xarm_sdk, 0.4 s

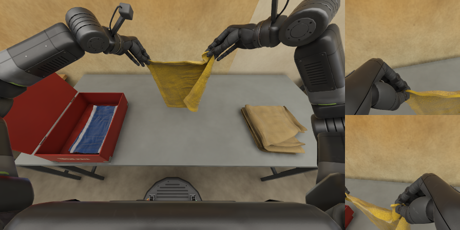R 496 -132 409, 10 70 -70, 100 -7 7, 0, tips 16 44 124, 22 55 127, 2 53 125, -13 47 122, -28 49 109. L 547 105 352, 16 -52 -84, -99 -12 -11, 0, tips 15 -42 124, 21 -51 126, 4 -49 126, -13 -47 122, -28 -49 109. Base. Head 0 52. Camera 80 0 600, 60 0 -80, 0 -100 0
right.set_servo_cartesian([495.8, -131.6, 408.5, 174.3, -45.0, 90.1])
right.set_gripper_position(0)
right.move_thumb(15.7, 44.0, 123.9)
right.move_index(21.6, 55.0, 126.9)
right.move_middle(2.4, 52.7, 125.5)
right.move_ring(-12.7, 47.2, 121.6)
right.move_little(-27.5, 49.1, 109.3)
left.set_servo_cartesian([547.0, 104.5, 352.3, -172.4, -32.3, -87.0])
left.set_gripper_position(0)
left.move_thumb(14.7, -41.8, 124.0)
left.move_index(21.3, -50.6, 125.8)
left.move_middle(4.4, -48.5, 125.6)
left.move_ring(-12.8, -46.6, 121.8)
left.move_little(-27.8, -49.2, 109.1)
base.move(0.0, 0.0, 0.0)
head.move(0.1, 51.5)

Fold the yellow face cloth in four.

right.set_servo_cartesian([503.0, -132.0, 363.9, 172.3, -45.1, 89.8])
right.move_thumb(21.1, 82.2, 99.7)
right.move_index(18.7, 27.3, 113.5)
right.move_middle(4.8, 41.8, 119.8)
right.move_ring(-12.6, 47.5, 121.3)
right.move_little(-27.3, 49.2, 109.2)
left.set_servo_cartesian([518.1, 119.0, 353.0, -170.6, -24.2, -89.6])
left.move_thumb(20.5, -81.7, 100.2)
left.move_index(18.3, -26.9, 112.9)
left.move_middle(5.2, -36.7, 118.1)
left.move_ring(-12.8, -46.5, 121.8)
head.move(0.0, 51.4)
